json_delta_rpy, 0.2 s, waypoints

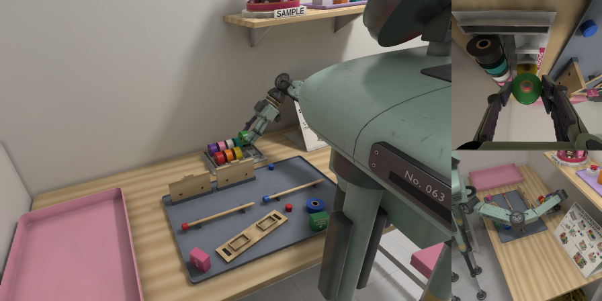R 833 27 115, -6 70 -72, -100 -9 0, 54. Base. Camera -148 392 668, 83 -23 -51, -30 -95 -7

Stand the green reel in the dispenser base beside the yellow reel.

{"arm": {"position": {"x": -0.6, "y": -0.3, "z": -9.5}, "rotation": {"roll": 0.2, "pitch": -0.1, "yaw": -0.2}, "grip": 0.37}, "base": {"forward": -0.1, "left": -0.2, "turn_left": 0.0}}
